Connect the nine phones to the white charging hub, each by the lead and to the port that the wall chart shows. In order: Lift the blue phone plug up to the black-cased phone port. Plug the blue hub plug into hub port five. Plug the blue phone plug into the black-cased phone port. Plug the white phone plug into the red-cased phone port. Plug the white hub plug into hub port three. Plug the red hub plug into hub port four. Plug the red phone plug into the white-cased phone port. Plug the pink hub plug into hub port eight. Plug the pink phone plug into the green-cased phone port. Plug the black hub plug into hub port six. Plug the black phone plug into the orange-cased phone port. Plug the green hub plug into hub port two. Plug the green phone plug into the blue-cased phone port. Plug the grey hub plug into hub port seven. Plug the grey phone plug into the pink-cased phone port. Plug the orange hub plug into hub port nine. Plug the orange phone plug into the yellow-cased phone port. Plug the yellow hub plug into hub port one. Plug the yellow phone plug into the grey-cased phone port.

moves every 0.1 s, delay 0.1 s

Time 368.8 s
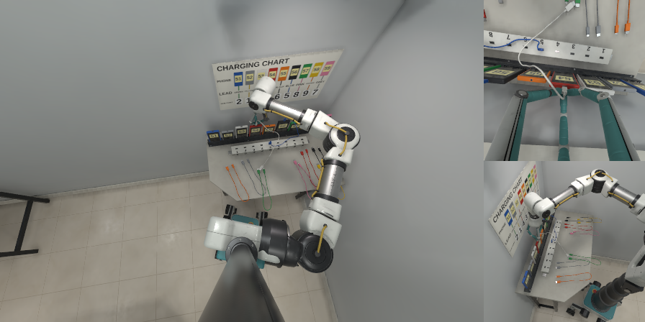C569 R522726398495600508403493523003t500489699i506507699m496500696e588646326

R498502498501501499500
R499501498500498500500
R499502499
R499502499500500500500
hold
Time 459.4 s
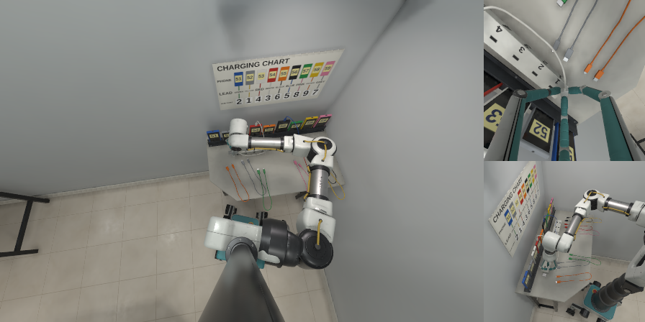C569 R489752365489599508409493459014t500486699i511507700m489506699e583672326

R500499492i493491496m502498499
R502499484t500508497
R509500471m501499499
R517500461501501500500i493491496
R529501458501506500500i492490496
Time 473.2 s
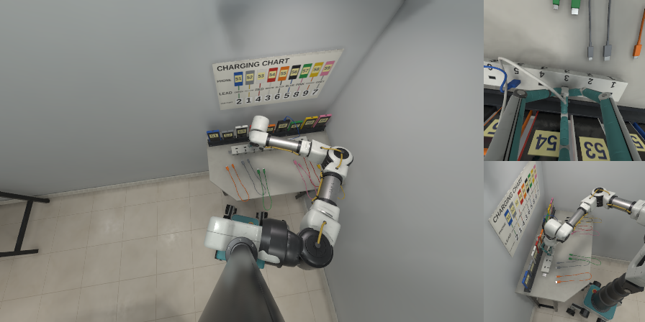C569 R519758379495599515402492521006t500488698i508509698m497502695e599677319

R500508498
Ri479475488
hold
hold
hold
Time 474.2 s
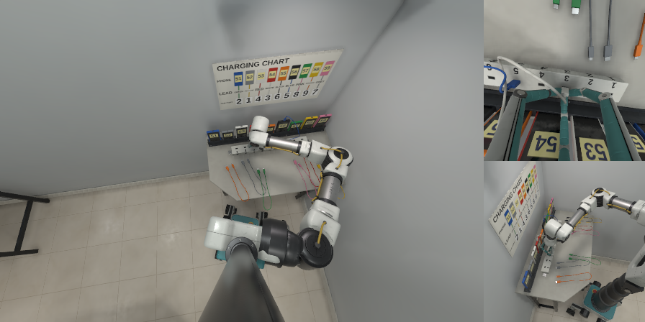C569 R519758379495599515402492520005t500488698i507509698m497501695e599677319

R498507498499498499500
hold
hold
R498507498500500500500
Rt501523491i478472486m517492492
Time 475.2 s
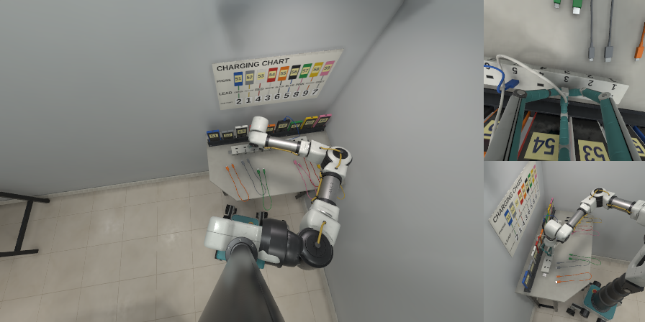C569 R519759379496599515402493519004t500488698i507509698m498501695e598677319

R500499499t501543477i455460464m539480474
R500498499t500533484i465468475m529485482
Rt500507499i497492498m502501500
Rt500491503i514503504m486509506
Rt500489503i516504504m483511506
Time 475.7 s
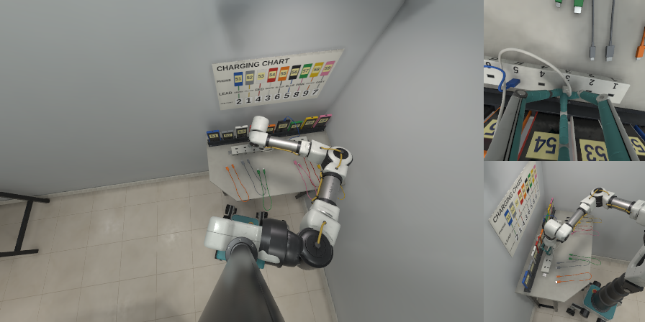C569 R519759378496599515402493519001t500489697i501509697m500498694e599677318

Rt500492502
Ri509499501m493505502
R499498500i503499500
R499496500i502499500
R499492500m499501500
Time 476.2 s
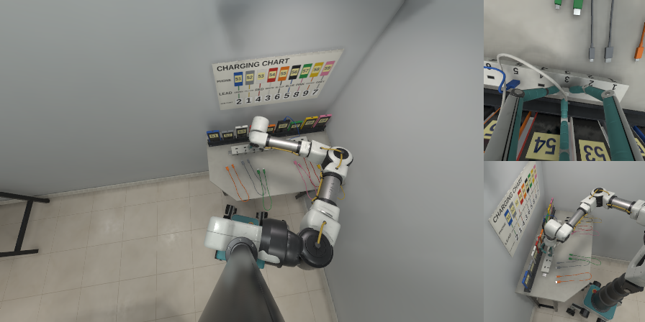C569 R519759378496599515402493519024t500481699i516510699m484509699e599677318

R499488499
R499484499t500499500
R498481500
R498477501
R498470501
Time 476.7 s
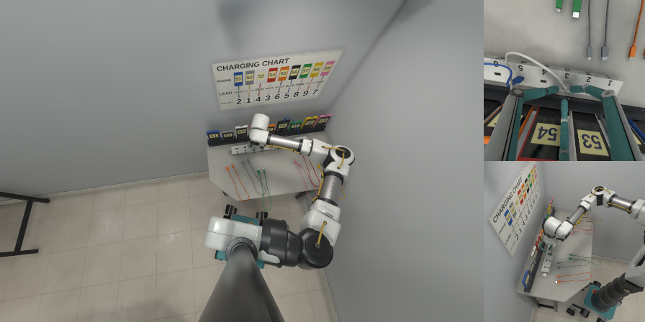C569 R519752378496599515402493519026t500480699i516510699m483510699e600674318

R498463501e502479503
R499461501
R499466500
R499478499
hold
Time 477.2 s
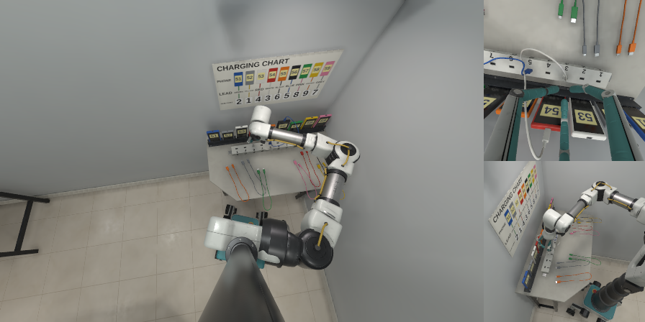C569 R519739379496599515402493519026t500480699i516510699m483510699e600667319

R499497499
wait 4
R498499499
hold
hold
hold
R501500491t500502500i499499500m501499500
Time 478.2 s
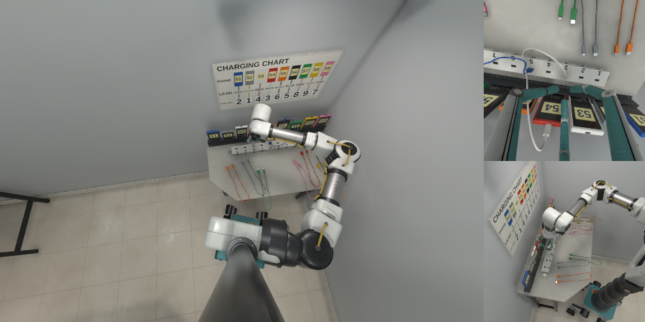C569 R519738379496599515402493519026t500480699i516510699m483510699e600666320

R504502481t500505499i494496498m506496498
R508505465t500501500i499499500m501499500
R512507452
R515508441
R518509438e535506472
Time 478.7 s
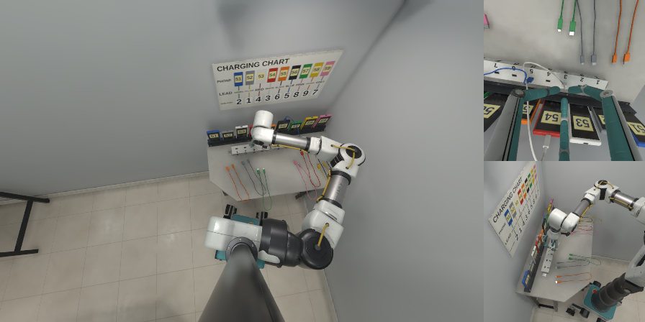C569 R522740369496599515402493519021t500482699i514508699m485508699e606668316

R526509446
R536510460499501500500
R549510480499502500500
R559511495500503500500
R563510505500503500500
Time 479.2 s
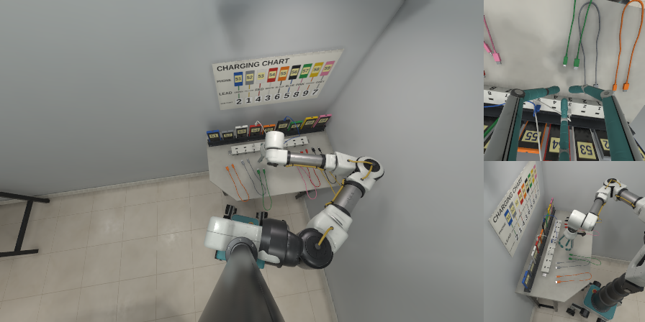C569 R535744349496599515402493520022t500482699i515509699m485509699e622670302

R564510508500503500500
R564509510500503500500e529492457
R567510510500503500500
R568510510501503500500
R568511510501503500500
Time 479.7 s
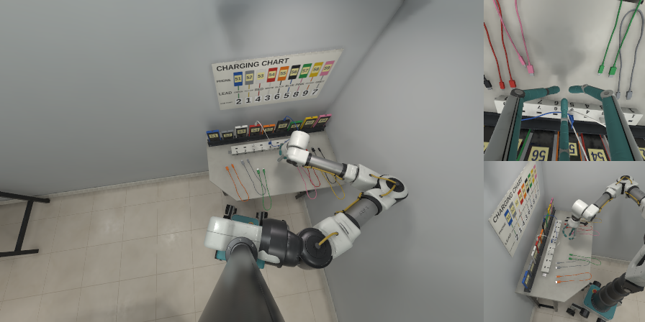C569 R562749353496599516403492524022t500482699i515509699m485509699e635668283

R565511513501503500500
R560511517
R550511523501502500500
R538511527
R526509526e496500510
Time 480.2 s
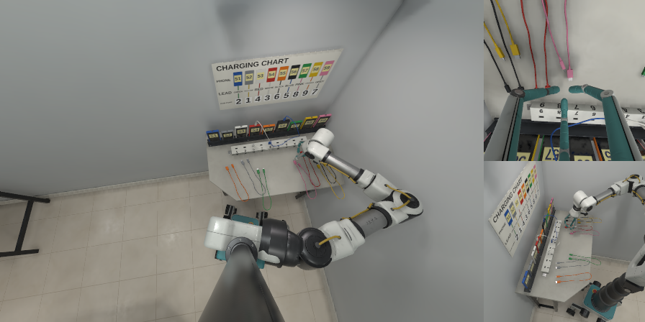C569 R592754361495599516404491528022t500482699i515509699m485509699e640667271

R516506521500500499500
R508502512
hold
hold
hold
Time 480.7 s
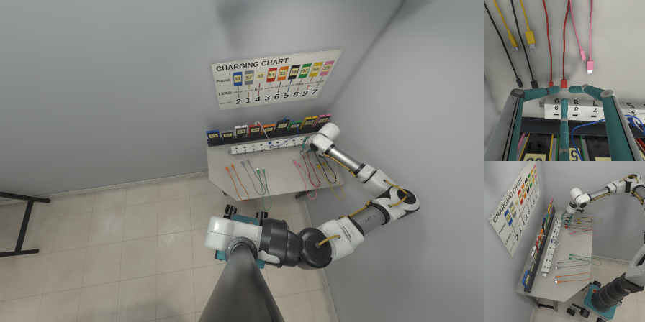C569 R598757368496599516404491528022t500482699i515509699m485509699e639667274

R499507500
R499516500501499499500
R499524500501498499500
R499526500501497499500
R499522499500498500500
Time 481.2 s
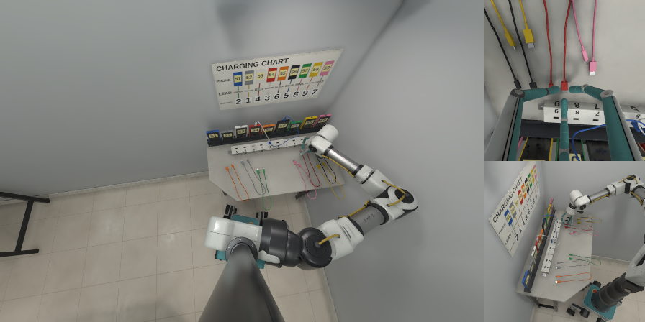C569 R598761368496598517404492527022t500482699i515509699m485509699e639669275

R499515499
R499509499
R499505499
hold
Ri501500500
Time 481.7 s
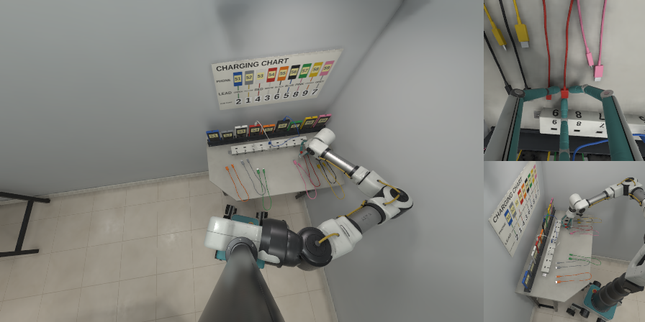C569 R598768368496598517404491525023t500482699i515509699m484509699e638672276

Rt500502500i498499500m502499500
Rt500504500i497498500m504498500
hold
Rt500504500i501500500
Rt500502499i497498499m504498499
Rt500505498i491495497m509495497
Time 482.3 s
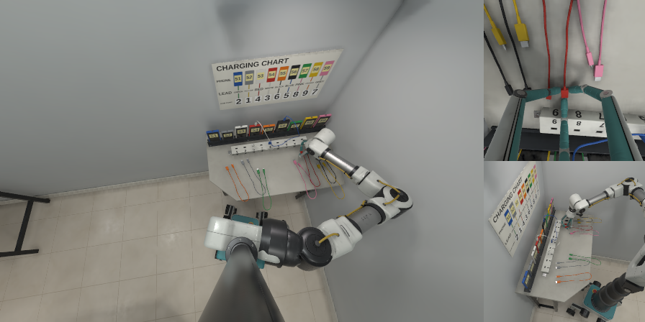C569 R598768369496598517404491525019t500486699i514508699m485508699e638672276

Rt500508497i487492495m513493495
Ri488493496
R499501498m510494497
R499498498t500508498i488493496m506496499
R499492498
R499483498i489492496m507496499
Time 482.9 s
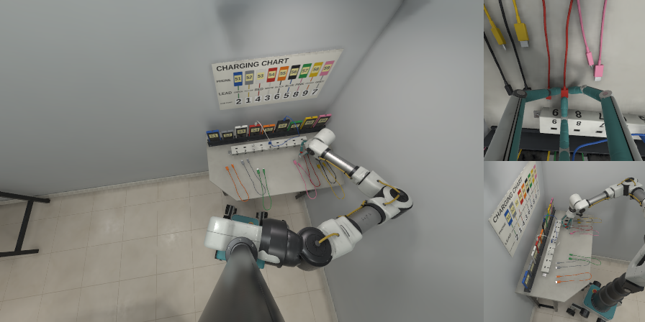C569 R598768369496598517404491525014t500487699i512508699m489506697e638672275

R499476499
R499479499t500508497i490490495m508497497
R498488499
hold
hold
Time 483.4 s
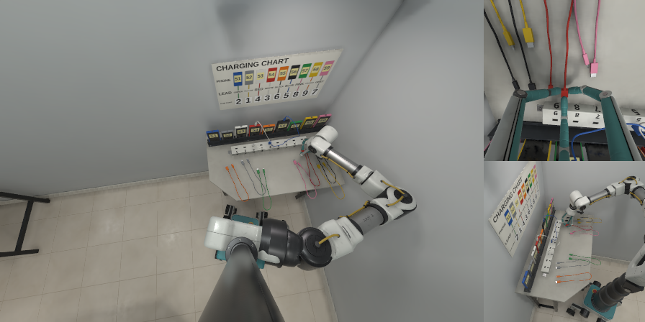C569 R598762368496598517404491525014t500487699i512508699m489506698e639670275

Ri490490496m507497498
hold
hold
R499497500507502501500t500505499i494492497m502500499
R498495501514505502500
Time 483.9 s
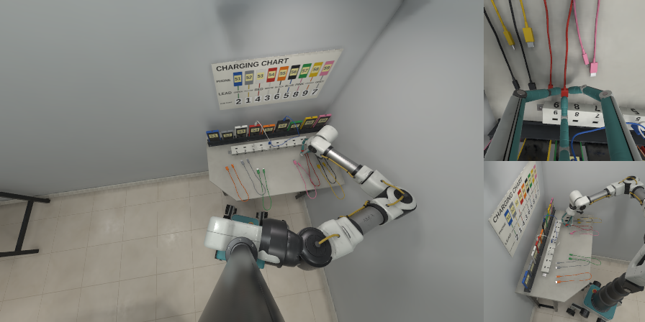C569 R598762368496598517404491525014t500487698i512507699m490506699e639670275

R497493501522508504500i493492496
R495492503525508505500t500506498
R494494510520506505500
R493497517512503503500t500508497i491491496m503498499
R493500522506502502500t500507498i492492497m501499500e497503509
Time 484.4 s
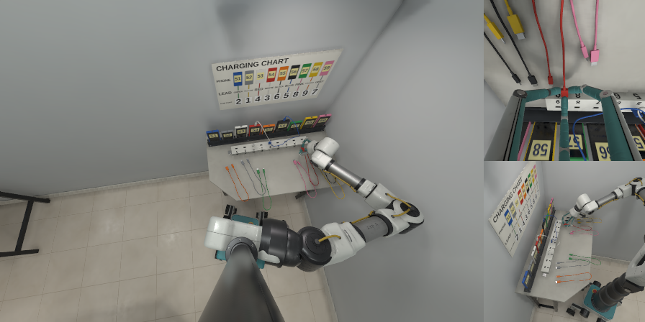C569 R597759372494590543407479530014t500486699i513507699m489507698e642672262

R494503522t500506498
R496504514
R497504507
hold
hold
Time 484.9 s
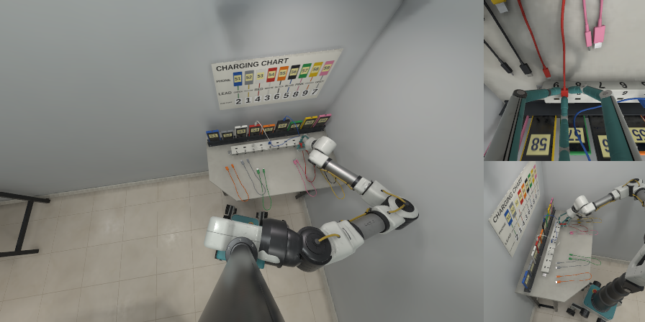C569 R595760380493588548408476531014t500486699i513507699m489506698e641673266

hold
R499499499
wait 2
R499500499502500500500t500504499i495494498m499500500
R499500499504500500500t500503499i496495498
R499501499506500501500m498501500
R499501498507500501500t500503499
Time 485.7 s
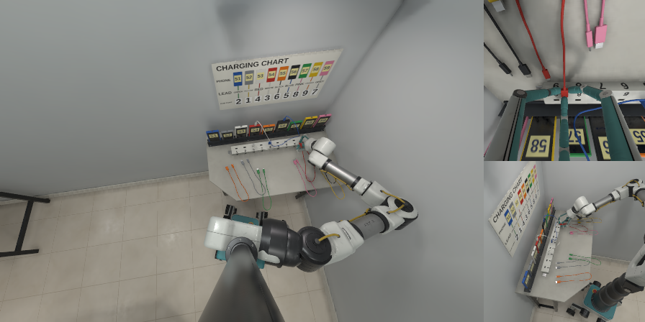C569 R595761380493586550408475530015t500486699i513507699m489506698e641675265

R499501498507500501500i496496499m501500500
R499501498506499501500
R499501498505499501500
R498501498504500500500
R498501498503500500500
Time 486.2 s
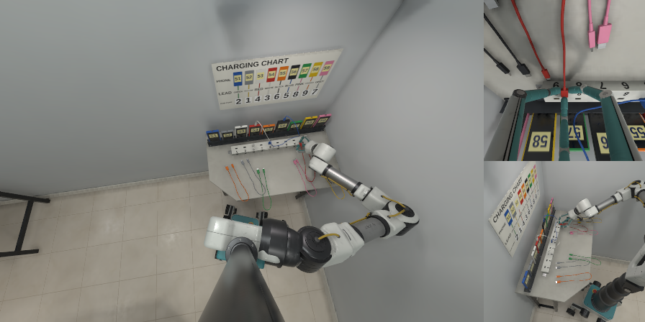C569 R595761380491582557408471527016t500486699i513507699m488507698e642676261

hold
hold
hold
R499501499501500500500
R499502499503500500500
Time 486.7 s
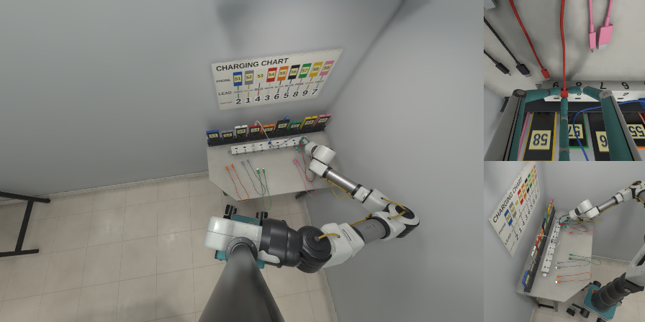C569 R595761380491580559408470526016t500486699i513507699m488507699e642676260

R499502498504500501500
R498503498504500501500
hold
hold
Rt500502499m502499499
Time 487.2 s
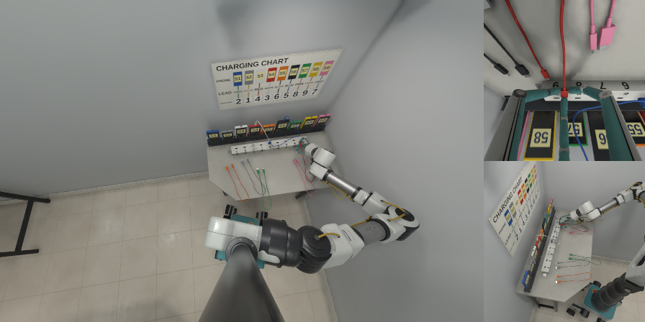C569 R595761380490577563409468525016t500486699i512507699m488507699e642678258

hold
hold
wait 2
Rt500502500i498497499m501500500
hold
Rt500501500i499498499
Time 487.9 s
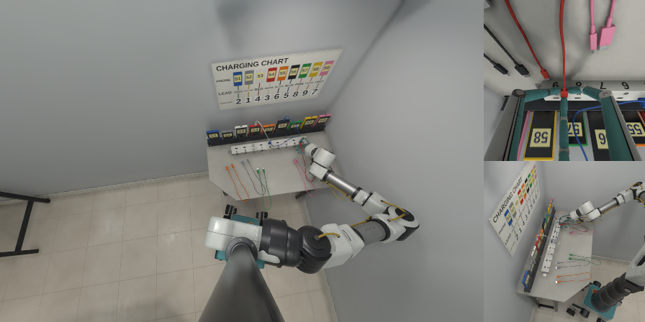C569 R595761380490577563409468525016t500485699i512507699m488506698e642678258

Rm501501500
hold
hold
Rt500504499i498497499m503499499
R499499499t500507498i494494498m509496498
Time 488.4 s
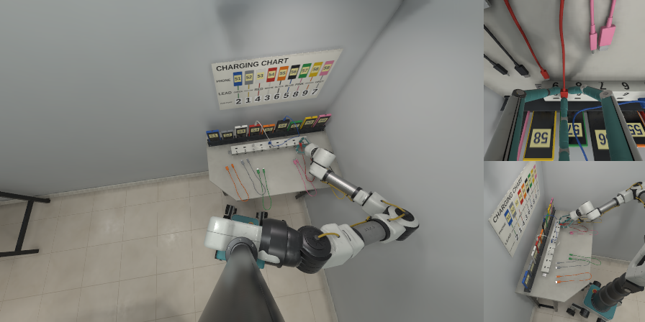C569 R595762380490577563409468525017t500485699i512507698m487507698e642678258

R498498499t500508498i493494498
R499495499m508496498
R499492496i492493497
R500489494499500499500
R500489492494500499500m506495497
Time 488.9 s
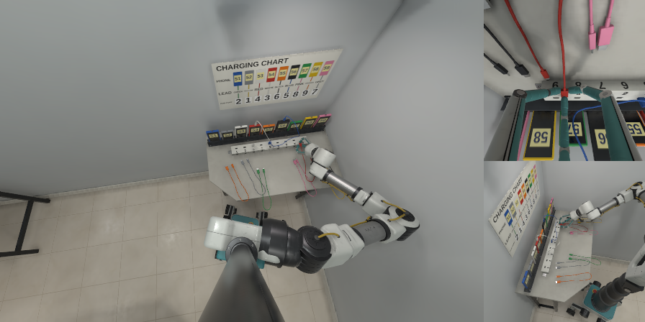C569 R595760379490577563409468525014t500486699i512507699m490506698e643677257

R500491491488500498500
R500494492483500497500
R499496493480500497500
R499497495479500497500
R499498498479500497500
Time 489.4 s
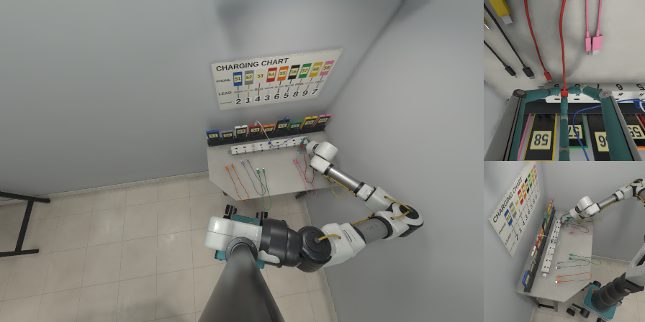C569 R595759376493587549408475530014t500486699i512507699m489506698e642673262

R498499500479500496500
R498500502479500496500
R498500503479500496500e482492544
R498501503479500496500
R498500502481500497500
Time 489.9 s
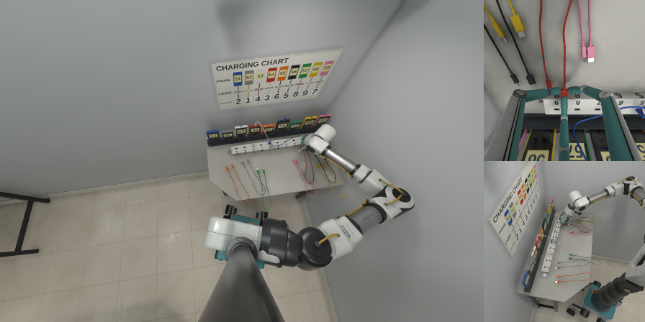C569 R596760374497598521407490535014t500486699i512507699m489506698e637670278

R497500501485500498500
R498499500490500498500
hold
hold
hold
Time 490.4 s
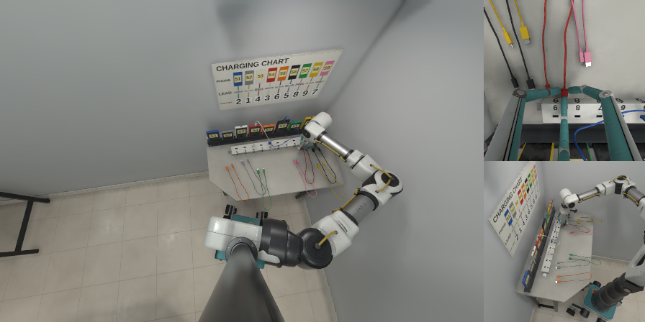C569 R596760373500600500407500536014t500486699i512507699m489506698e631668290

hold
R499500502t500506498i493493497
R498502506i494493497m505496498
R498503508500501500500t500505498m504497498
R497502509501501500500t500505499i495494498
R497498507502500500500
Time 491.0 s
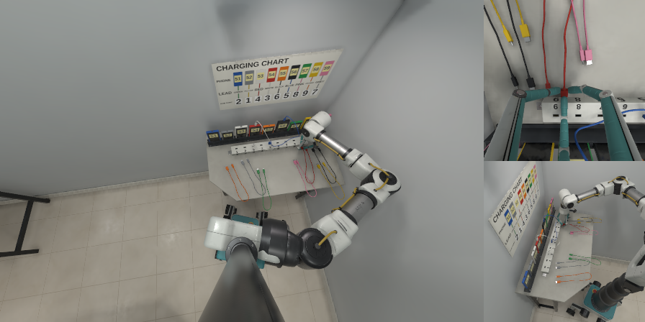C569 R596761375500600500407500536014t500485699i512507699m489506698e629669291

R498494506504500500500t500505499i496495498m503498499
R499492504506500501500
R499491504508500501500i496496498m500501500
R498492503510500502500t500504499i497497499m498502501
R498492503512500502500i496497499
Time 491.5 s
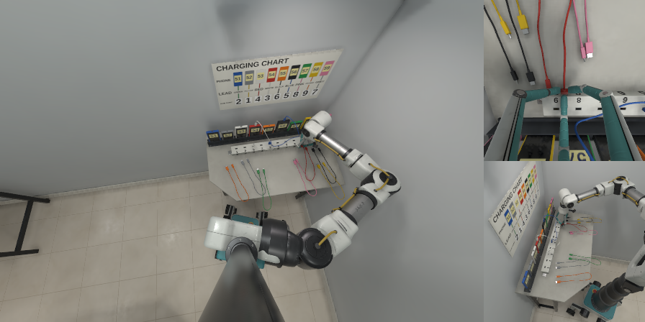C569 R595760378499600506407497537013t500485699i513507699m492504697e630669290

R498493502513500502500t500503499
R498494502514500502500
R498495501515500502500
R499496501517500503500
R499498499518500503500
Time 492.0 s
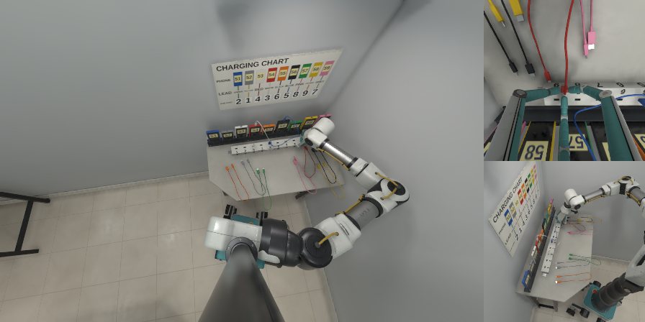C569 R595757381496596527407487535014t500486699i513507699m490505698e637670278

R499499497518500503500
R498499496513500502500
hold
hold
hold
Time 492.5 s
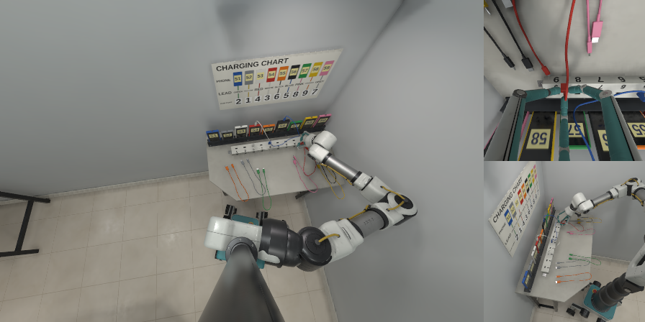C569 R594756382494589545408478532014t500486699i513507699m490506698e640673270

hold
hold
R499498498
R500496496
R500492495
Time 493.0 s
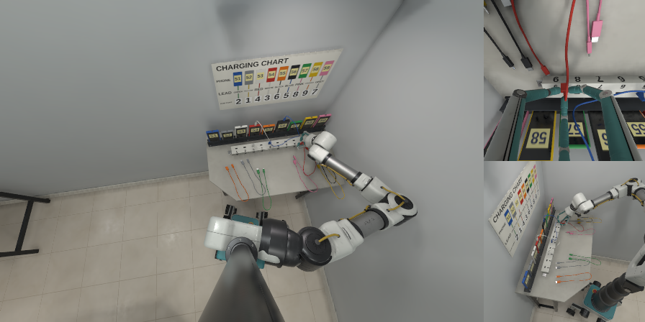C569 R594756382493589545408477531014t500486699i513507699m490506698e640673269

R499487494
R497487493499500500500
R495487491496499499500e502490500
R493485485492500499500e501486504
R490481479488500498500e500485507
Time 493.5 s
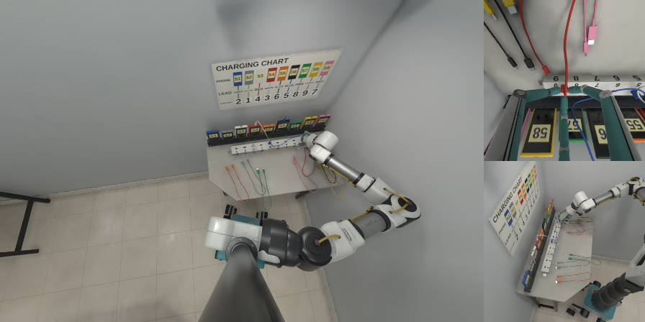C569 R594752379494590543408478532014t500486699i513507699m490505698e641669268

R485479474486500498500
R481479474486500498500
R473482476489500498500t500504499i495495498m502499500
R465484480493500499500t500505498i494494497m503498499
R457486482496500499500t500503499i496496498m501500500
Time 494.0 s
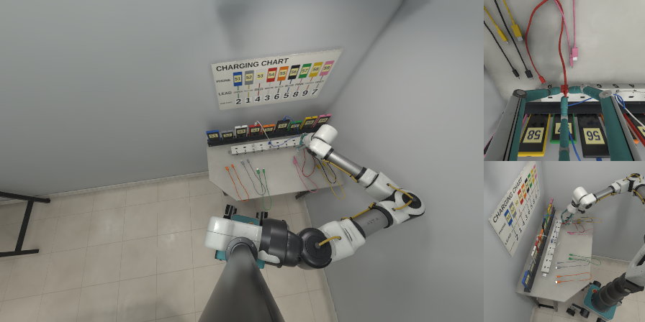C569 R588745368496596528407486535014t500486699i513507699m491505698e640665272

R453487484m499501500
R449488485
R447489485e490498522
R448489485e488498524
R450490487
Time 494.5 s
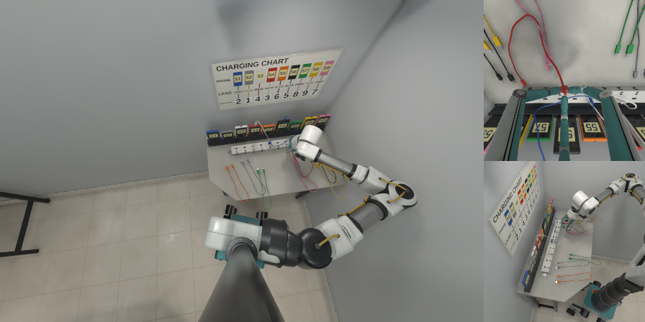C569 R569740361497597524407488535014t500486699i512508699m491505698e636665280

R453492491
R455496495
R458498500
R459500502
R460501505
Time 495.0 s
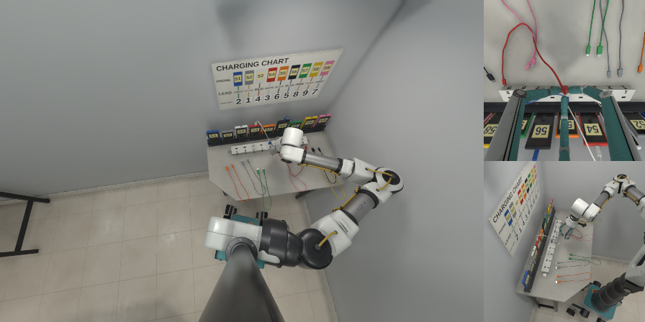C569 R549738358497597524407488535014t500486699i512508699m491505698e629666293

R462501505
R469501504
R478500502
R488499501
R495499500
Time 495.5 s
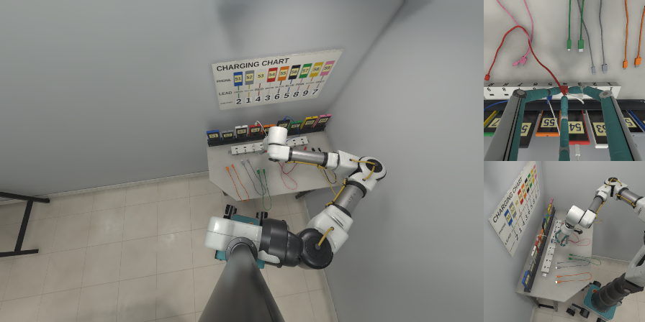C569 R535738360497597524407488535014t500486699i512508699m491505698e620669304

hold
hold
hold
hold
hold
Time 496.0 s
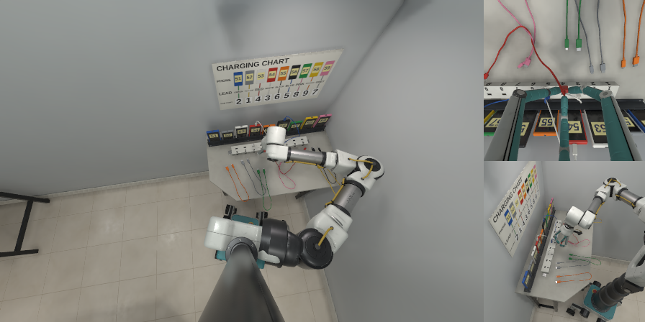C569 R534738360497597524407488535014t500486699i512508699m491505698e619669304

hold
hold
hold
hold
hold
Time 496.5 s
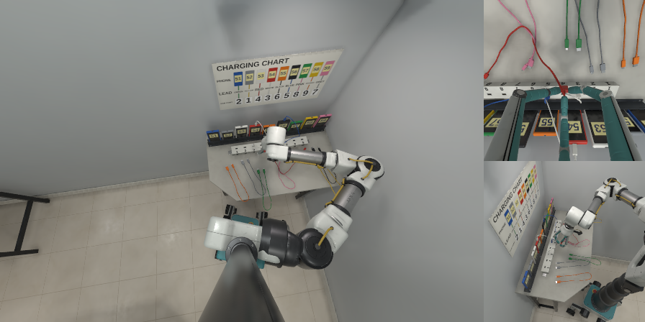C569 R534738360497597524407488535014t500486699i512508699m491505698e619669304

hold
hold
Ri497495499
hold
hold
